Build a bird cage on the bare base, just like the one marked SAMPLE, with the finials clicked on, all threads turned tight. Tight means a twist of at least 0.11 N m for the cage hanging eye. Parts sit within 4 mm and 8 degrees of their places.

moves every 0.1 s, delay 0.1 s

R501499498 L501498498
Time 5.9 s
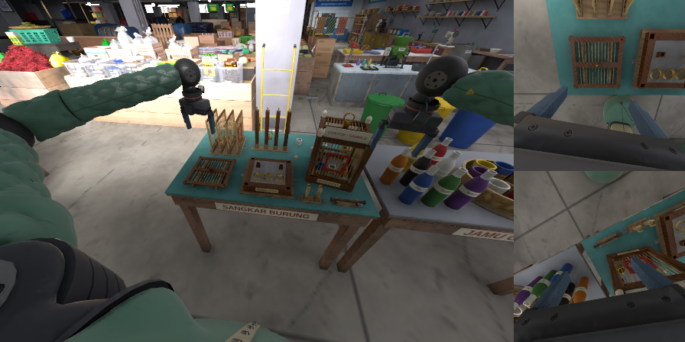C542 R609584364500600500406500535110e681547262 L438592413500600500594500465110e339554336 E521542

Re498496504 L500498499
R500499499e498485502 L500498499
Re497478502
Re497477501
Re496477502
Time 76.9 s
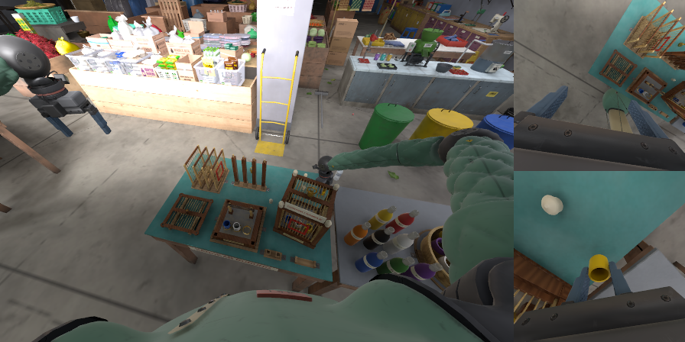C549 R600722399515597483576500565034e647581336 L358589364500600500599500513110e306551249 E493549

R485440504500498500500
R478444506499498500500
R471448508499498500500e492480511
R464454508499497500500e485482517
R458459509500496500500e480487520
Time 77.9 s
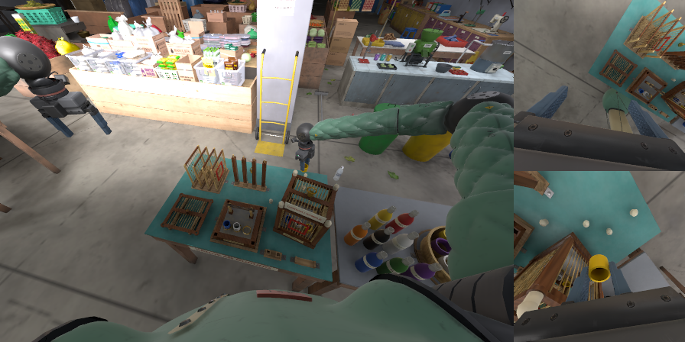C549 R561676407516598485567500574034e642560345 L358590364500600500599500513110e306551249 E493549

R442492492500493500500
R444497486500494501500
R445500481500494501500e459507523
R447502475500493500500e460506521
R449504469500493500500e460509519
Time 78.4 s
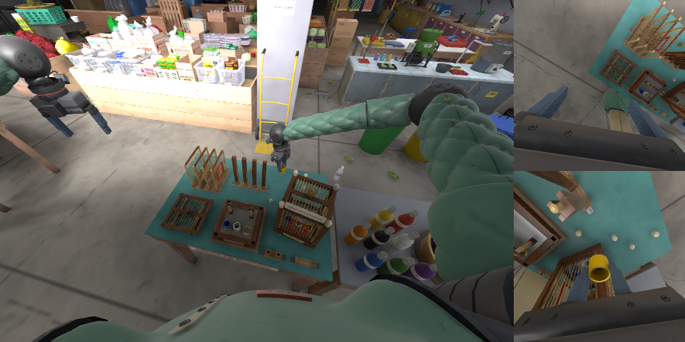C549 R529674400518598487558500582034e623560357 L358589364500600500599500513110e307551249 E493549

R453506463500493501500e463511516
R455506458500493501500
R459506454500493500500
R464505451500494500500
R468507449500494500500
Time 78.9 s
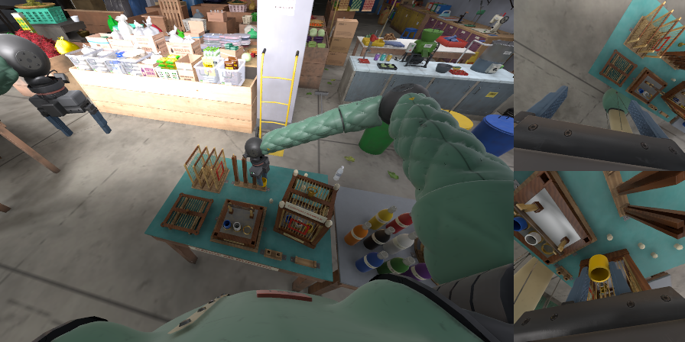C549 R505677378520597490547500588034e607563364 L359589364500600500599500513110e307551249 E493549

R472510447499494500500e469516508
R475516446499495500500e468519507
R480523448500495500500e469524505
R483532451500495500500e468530503
R486540458500496501500e470535500
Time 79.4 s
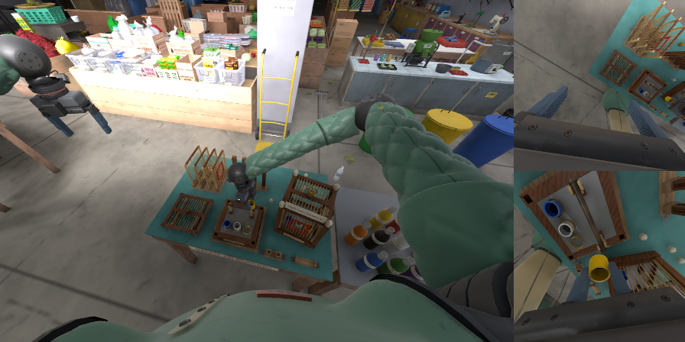C549 R491687350521597492537500593034e592572368 L359589364500600500599500513110e307551249 E493549

R491546468500498501500e474537497
R495552475500499500500e477540495
R498546486500499500500e482534494
R499534493e488525495
R501519498
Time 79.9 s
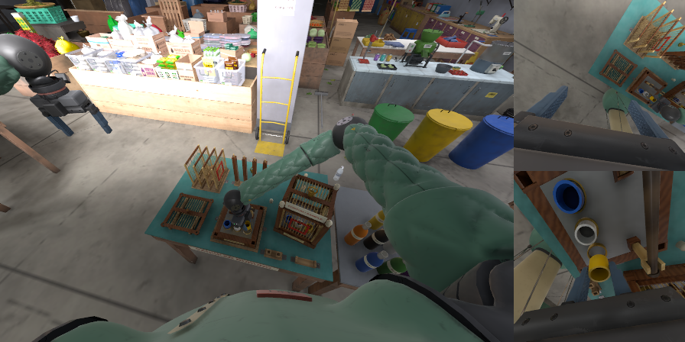C549 R487710337522597492534500594034e580590366 L359589364500600500599500513110e308551250 E493549

hold
R501500499
hold
hold
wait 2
R501501499
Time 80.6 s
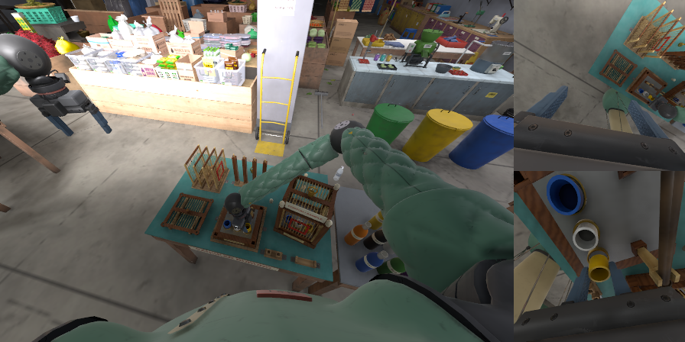C549 R487715337521597492534500594034e579594365 L359589364500600500599500513110e307551250 E493549

R501503499501500501500
R501504499
R501504499
R501504499
R501505499
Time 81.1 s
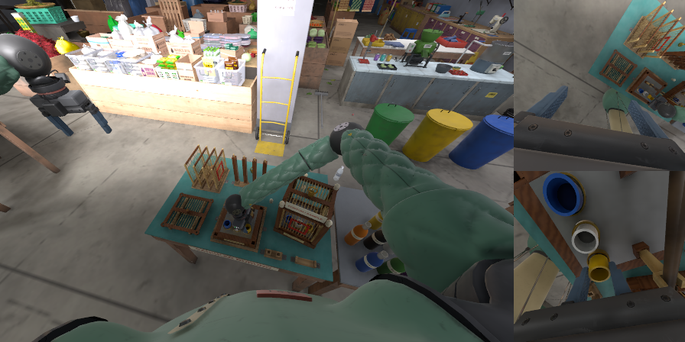C549 R487718337521598493534500594034e579595365 L359589364500600500599500513110e307551250 E493549

R500505499
R500504499
R501503499
hold
hold
R501499499
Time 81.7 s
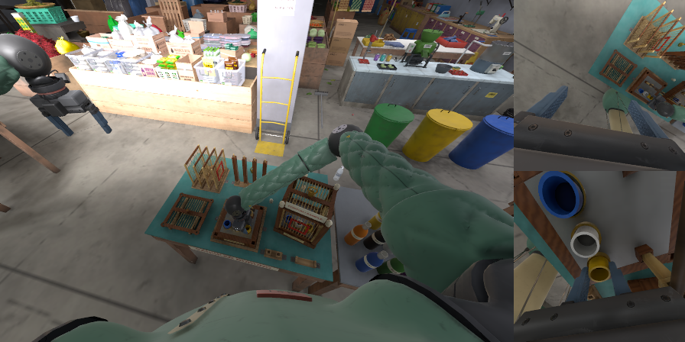C549 R487720337521598493534500594034e578597365 L359589364500600500599500513110e308551250 E493549

hold
hold
hold
R501499499500500500517
hold
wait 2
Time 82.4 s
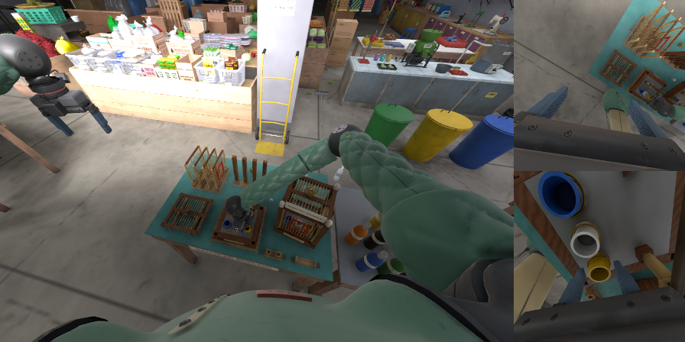C549 R487720337521598493534500594051e578597364 L359589364500600500599500513110e308551250 E493549

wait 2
R501498499
R501491499
R501481500
R502467500
R502455499
R501448499e506468508
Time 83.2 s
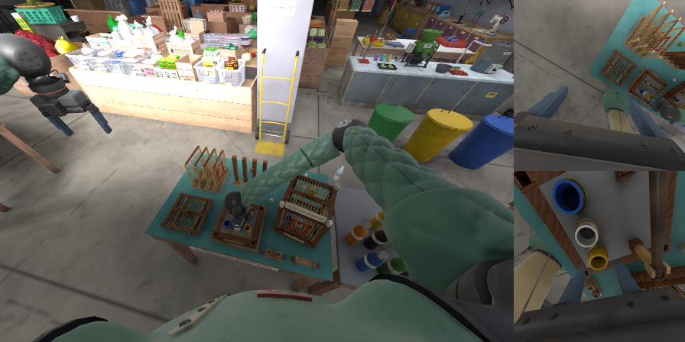C549 R487710337521598493534500594051e581592366 L359589364500600500599500513110e308551249 E493549

R501443499e505465508
R500441499e506464507
R501441499
R501441499
R502442499
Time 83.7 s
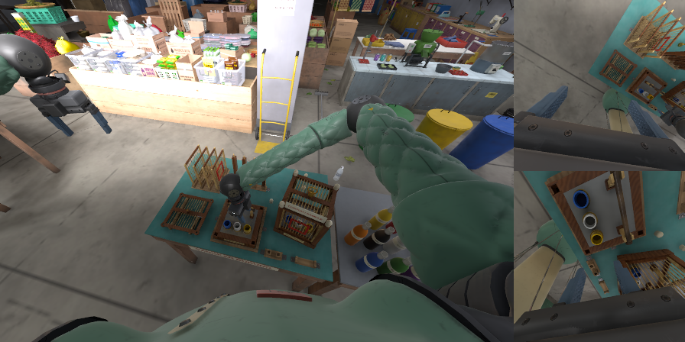C549 R487683337520598493534500594051e586574369 L359589364500600500599500513110e307551249 E493549

R502445499e505469502
R501449499e503468502
R501461499
R500473499
R501486499
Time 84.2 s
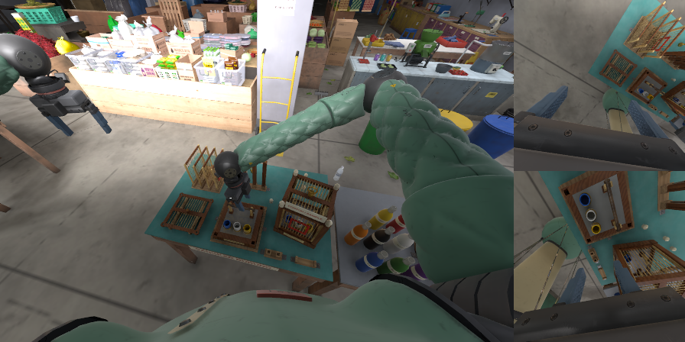C549 R487654337521598493534500594051e590556370 L359589364500600500599500513110e307551250 E493549

hold
hold
hold
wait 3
R501499498
hold
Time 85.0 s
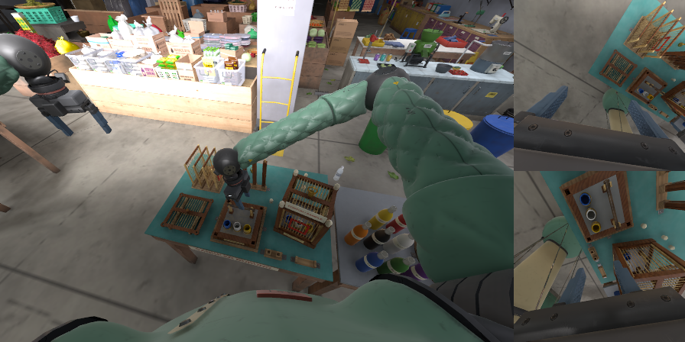C549 R487652337521598493534500594051e590555370 L359589364500600500599500513110e307551249 E493549

hold
hold
B500500496
B500499482
B501498465
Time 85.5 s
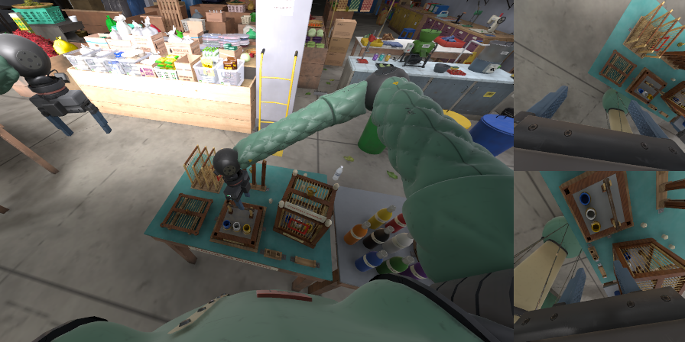C549 R487652337521597493534500594051e590555371 L359589364500600500599500513110e308551248 E493549

B501497453
B501497449
B501498455
B501498468
hold
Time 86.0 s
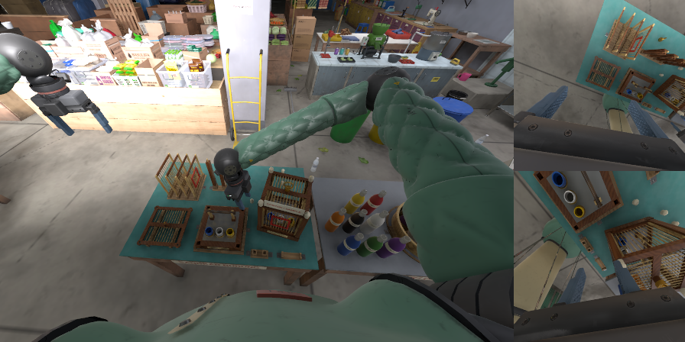C549 R487652336520598492534500594051e588555370 L359589364500600500599500513110e306551247 E493549

R497498496
hold
hold
hold
hold
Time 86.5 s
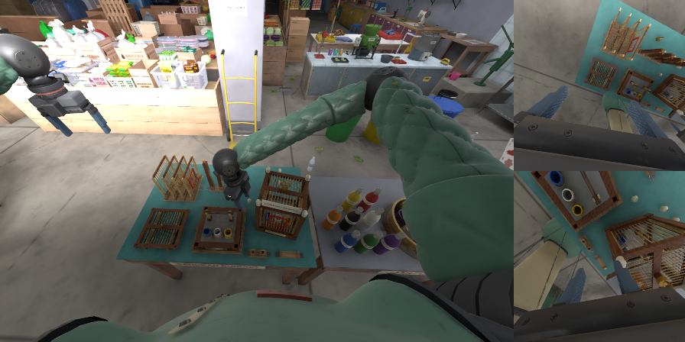C549 R487652337521597493534500594051e591555371 L359589364501600500599499513110e308551250 E493549

hold
hold
hold
hold
R498499509500499501488
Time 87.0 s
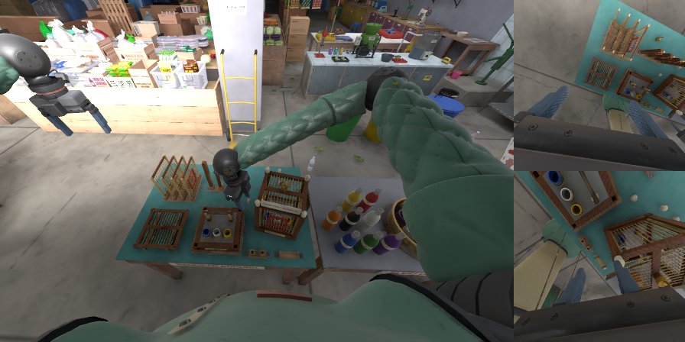C549 R487652336521598493534500594051e590555369 L359589364500600500599500513110e307551249 E493549

R497501523500497502500
R494503540500495504500
R491504552501494505500
R489504558501493506500e498502501
R488503559501492506500e494502501 L502498499e501501507
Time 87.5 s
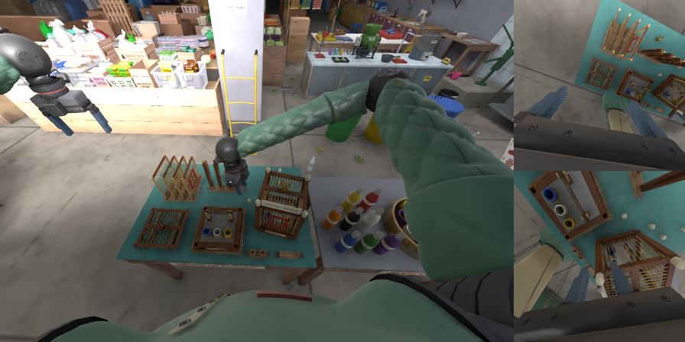C549 R483653356516599494526502596039e592555369 L359589364500600500599500513110e307551250 E493549

R487502559502492506500e491505502
R487502560502493506500 Le501496506
R488507560502493505500
R488504560503492505500
R489510555502493506500
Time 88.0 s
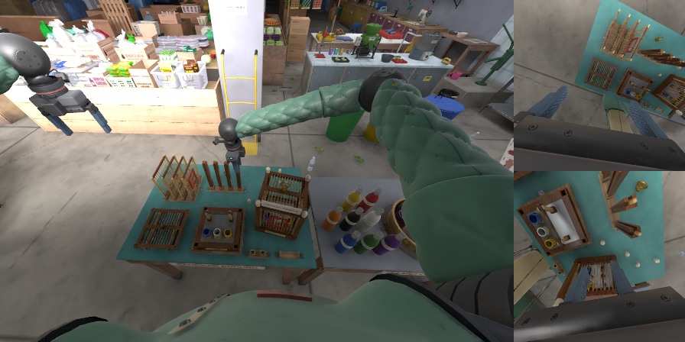C549 R475657389507600497512502599039e590556370 L359589364500600500599500513110e307551249 E493549

R490511552502494506500
R493516535502495504500
R496521519
R498526506
R501530499
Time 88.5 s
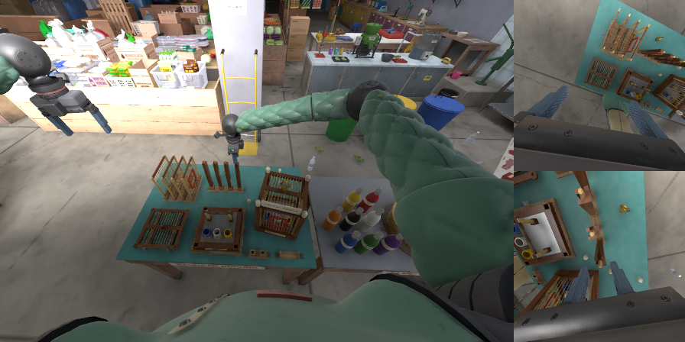C549 R470666408500600499503501600039e584564370 L359589364500600500599500513110e307551249 E493549

R502532498
R501531499
R501528500
R501522499
R501512499
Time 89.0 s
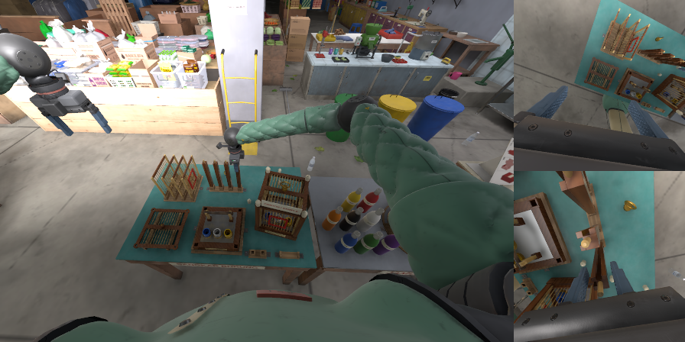C549 R471683409500600500504500600039e581574370 L359589364500600500599500513110e307551249 E493549

hold
hold
hold
hold
hold
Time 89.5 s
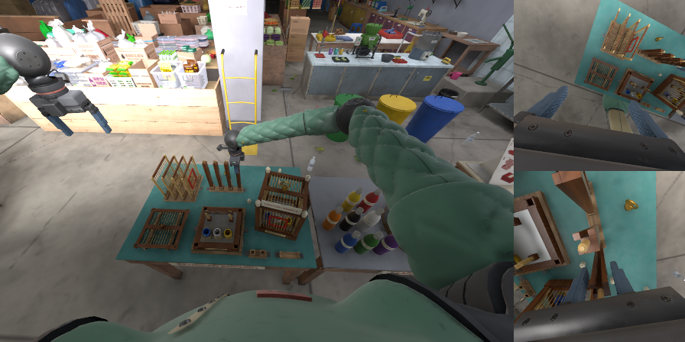C549 R471685409500600500504500600039e580576369 L359589364500600500599500513110e307551249 E493549

hold
R502498500
hold
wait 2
R501499498500499500460
hold
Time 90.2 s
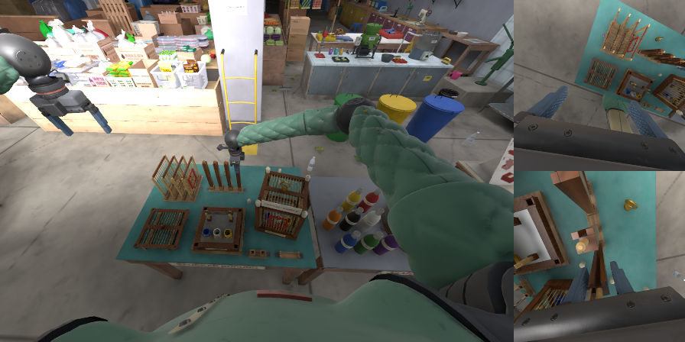C549 R471685409500600500503500600039e580576369 L359589364500600500599500513110e307551249 E493549

hold
hold
R501498499
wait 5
R501493499
R501483499
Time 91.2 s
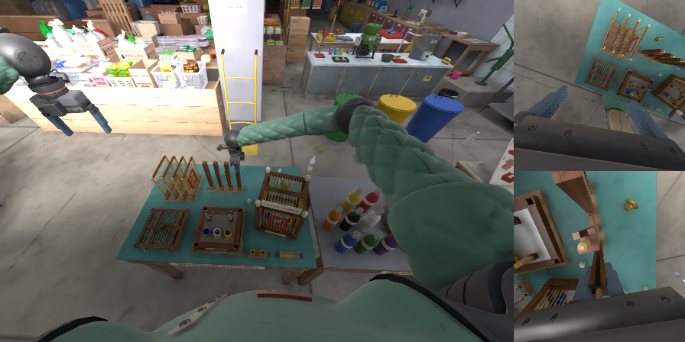C549 R471685409500600500503500600022e580576369 L359589364500600500599500513110e307551249 E493549

R502471499500501500500
R502462498e499481503
R501458489500505500500
R501461473500512500500
R502467460500519500500
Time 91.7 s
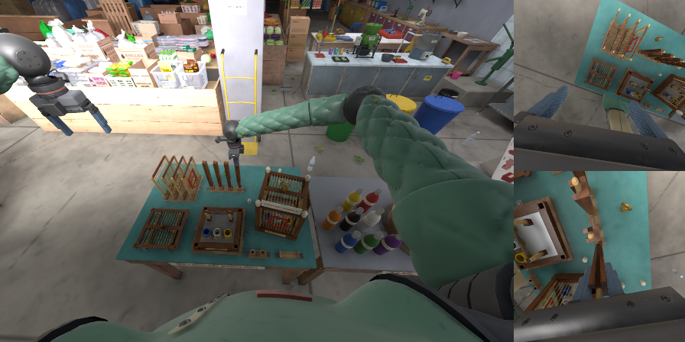C549 R471669407500600500506500600022e584566370 L359589364500600500599500513110e307551249 E493549

R502469451500523500500
R502473445499526500500
R502476445499527500500
R502477443499528500500e502492500
R502479444500527500500
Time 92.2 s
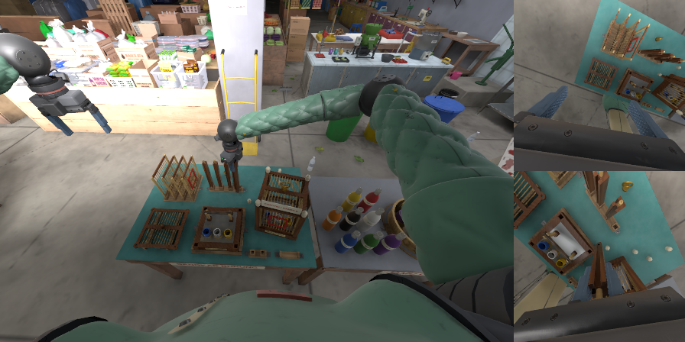C549 R471654381500600501548499588022e592559369 L359589364500600500599500513110e307551249 E493549

R502480442500527500500
R502482442499527500500
R502486440499528500500
R502490438499530500500e490508502
R502498440499529500500e487510503
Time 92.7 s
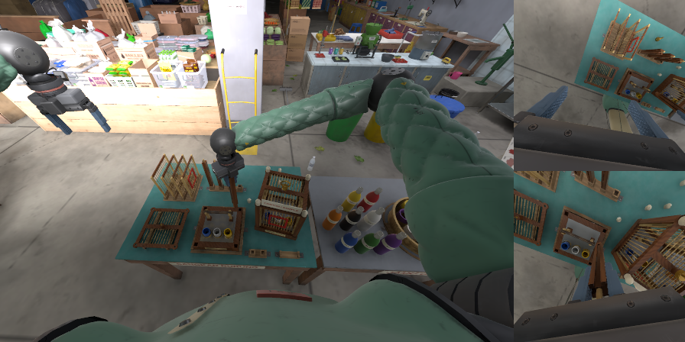C549 R472643351500600501585500553022e593555369 L359588364500600500599500513110e307550250 E493549

R502507445500526500500
R502520451500523499500
R502532457499521500500
R502542468499516500500
R502547479500510500500e489538496
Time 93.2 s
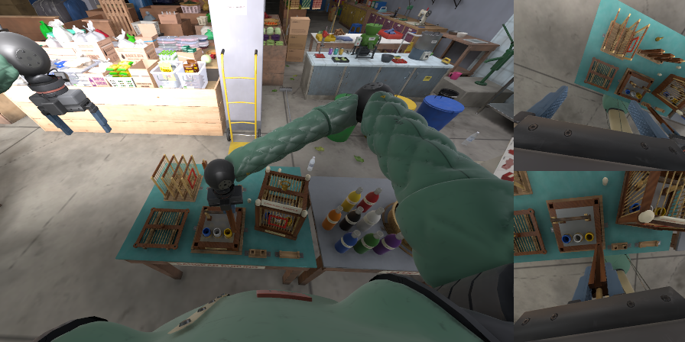C549 R473649325500600500599500512022e586568370 L359588365500600500599500513110e308551250 E493549

R502543488500505500500e491531495
R501531494e496522496
R501518498e498512498
L501498498
hold
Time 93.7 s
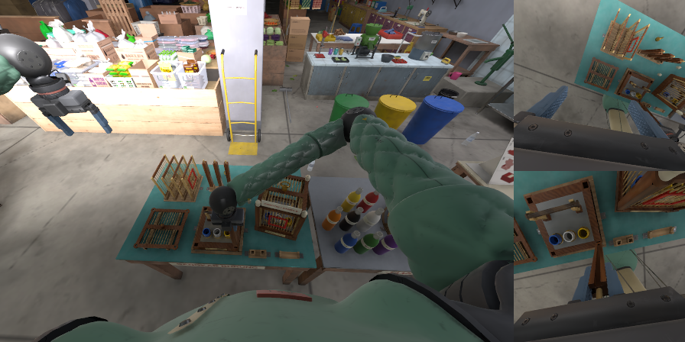C549 R473672317501600500600499498022e583583368 L359589364500600500599500513110e307551250 E493549

R501498499
hold
R501500499
R500502499500501501500
R500504499
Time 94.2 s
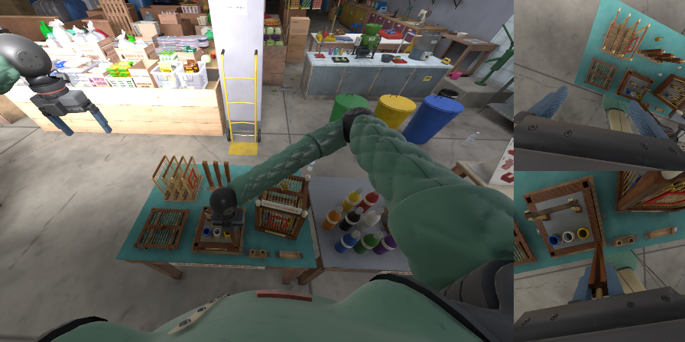C549 R473673317500600500600500498022e583583368 L359589364500600500599500513110e308551250 E493549

R501504499
R501504499501501500500
R501504499
R501504499500500500500
R501505499
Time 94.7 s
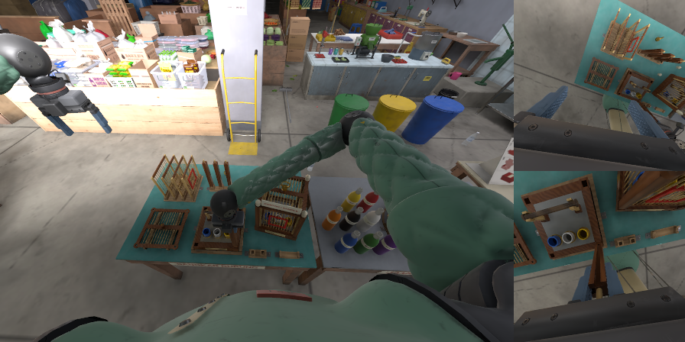C549 R473675317500600500600500496022e583585367 L359589364500600500599500513110e307551250 E493549

R501505499
R501504499
R502504499
R502504499
R501504499
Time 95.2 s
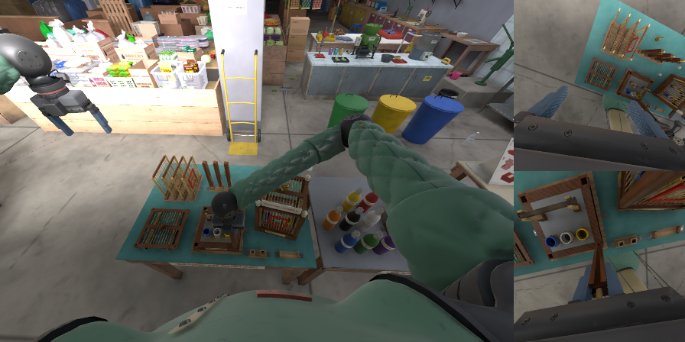C549 R473679317500600500600500497022e583588367 L359589364500600500599500513110e308551250 E493549

R501505499
R501505499
R501504499
R501504499
R501504499e497502500
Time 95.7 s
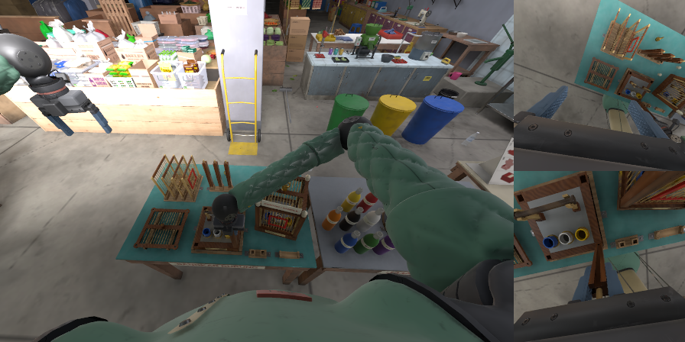C549 R473681317500600500600500497022e583590366 L359589364500600500599500513110e308551250 E493549

R501504499e497500501
R501504499
hold
hold
R501500499500500500518
hold
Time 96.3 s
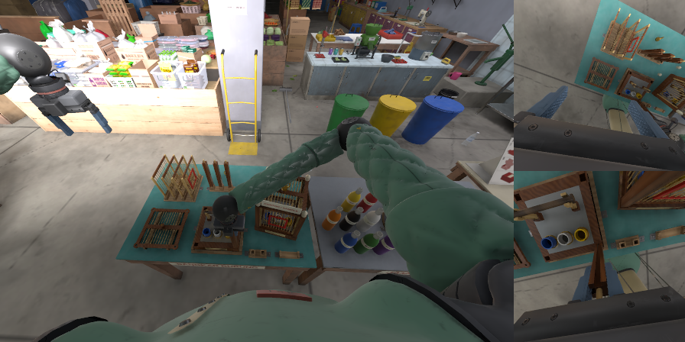C549 R473684317500600500600500497022e582590366 L359589364500600500599500513110e308551250 E493549

hold
hold
hold
hold
R502496499
R501487499
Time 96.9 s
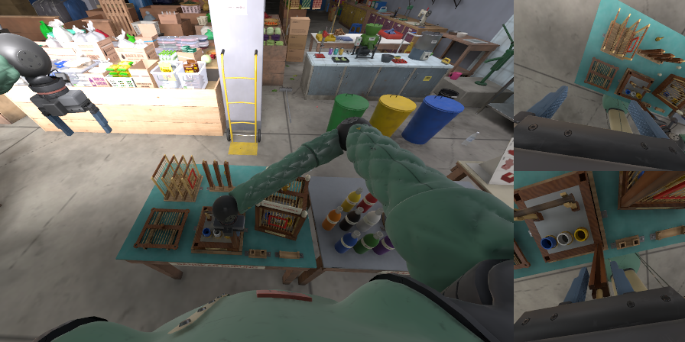C549 R473684317500600500600500497040e582591366 L359589364500600500599500513110e308551250 E493549

R501475499
R501462499e501477506
R501455500e501471507
R500461504500498500500e501474506
R499473511500493500500e502477505
